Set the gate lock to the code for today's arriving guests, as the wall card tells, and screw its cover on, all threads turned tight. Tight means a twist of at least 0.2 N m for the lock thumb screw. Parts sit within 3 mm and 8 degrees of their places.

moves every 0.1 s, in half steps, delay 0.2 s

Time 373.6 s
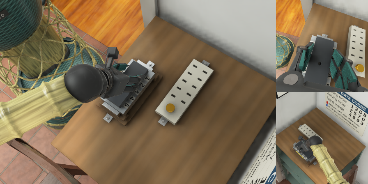C568 R472695336532584543580500441054e350626254

hold
R500500502500500500511
hold
hold
R500500500
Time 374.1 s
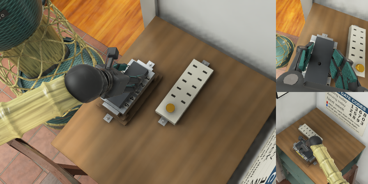C568 R472695336532585543580500441061e350626254

R500492500
R500476500
R505468497496496501500
R516474490492488502500
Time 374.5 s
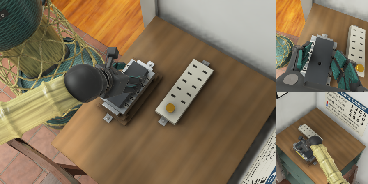C568 R472694336532585543580500441065e350626254

R529486483486480503500
R539494474482474504500
R546496471481472505472
R550496468479472505500
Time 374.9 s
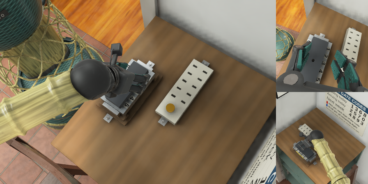C568 R476689333526588540587497450065e353623256

R551498465478472503500
R551500465478470503500
R549504466479470505500
R552508467478472503500
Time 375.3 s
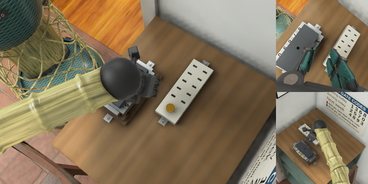C568 R487689325515594530596494471037e366622263

R548514470480472503500
R539520474478472503500
R530528479478472503500
R521532485478472503500
